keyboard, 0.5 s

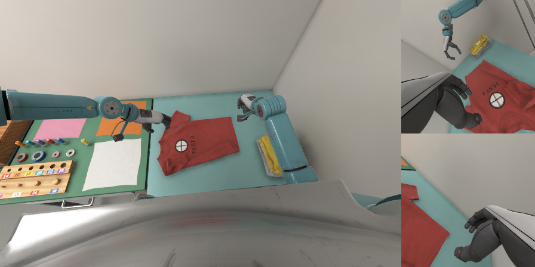R 187 549 428, -1 99 11, -10 -11 99, 46, tips 15 16 124, 21 77 125, 4 78 125. L -175 547 341, 1 99 13, -95 5 -31, 46, tips 15 -16 124, 21 -77 125, 4 -78 125. Base. Head -6 60. Camera 748, 0 87 50, 100 0 0

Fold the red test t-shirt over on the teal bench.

R> a4 r3 w8 k1 L> a2 r1 w19 k1 q17 l1
